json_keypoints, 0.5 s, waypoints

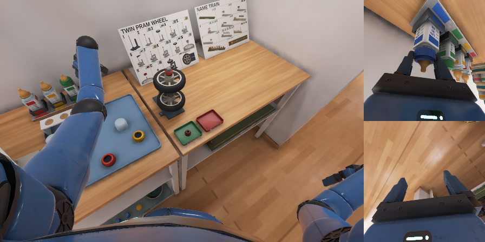R 367 -642 710, 0 0 -100, 0 100 0, 94. L 715 590 906, 19 58 -79, -95 30 0, 53. Base. Head 7 55. Camera 103 9 1447, 57 7 -82, 12 -99 0
{"right": {"points": [367.5, -642.2, 830.5, 367.4, -699.2, 710.5, 367.4, -585.2, 710.5]}, "left": {"points": [693.0, 520.6, 1001.7, 680.8, 600.9, 906.1, 750.1, 578.7, 906.4]}, "base": [0.0, 0.0, 0.000], "head": [0.124, 0.959]}

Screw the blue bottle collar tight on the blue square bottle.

{"right": {"points": [367.2, -642.3, 830.6, 367.1, -699.3, 710.6, 367.1, -585.3, 710.6]}, "left": {"points": [651.2, 554.8, 1001.7, 698.5, 618.8, 906.1, 730.6, 561.8, 906.2]}}
